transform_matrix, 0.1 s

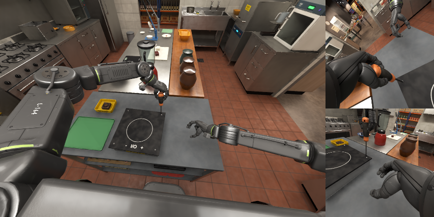R 417 -118 172, -10 51 -85, 98 21 1, 44, tips 13 11 105, 20 68 105, 6 68 105, -8 34 55, -18 33 50. L 574 62 259, 0 3 -100, -11 99 3, 25, tips 13 -19 104, 21 -57 105, 5 -58 106, -9 -36 47, -18 -35 43. Base. Head 6 52. Camera 130 7 723, 62 6 -78, 10 -99 0
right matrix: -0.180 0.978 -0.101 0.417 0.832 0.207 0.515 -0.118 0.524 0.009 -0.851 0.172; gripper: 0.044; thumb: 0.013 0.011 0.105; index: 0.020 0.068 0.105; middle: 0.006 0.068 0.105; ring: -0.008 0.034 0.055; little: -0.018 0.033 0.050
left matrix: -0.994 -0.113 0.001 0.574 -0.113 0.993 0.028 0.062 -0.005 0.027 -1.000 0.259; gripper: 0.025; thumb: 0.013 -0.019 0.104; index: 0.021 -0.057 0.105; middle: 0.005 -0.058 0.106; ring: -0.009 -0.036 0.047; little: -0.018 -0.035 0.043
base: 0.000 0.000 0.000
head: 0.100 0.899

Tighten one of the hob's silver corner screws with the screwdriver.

right matrix: -0.180 0.978 -0.101 0.417 0.832 0.206 0.515 -0.117 0.525 0.008 -0.851 0.173; ring: -0.008 0.034 0.054
left matrix: -0.804 -0.595 0.004 0.571 -0.595 0.804 0.003 0.060 -0.005 0.001 -1.000 0.260; gripper: 0.011; thumb: 0.015 -0.039 0.099; index: 0.019 -0.048 0.103; middle: 0.004 -0.049 0.103; ring: -0.009 -0.036 0.046
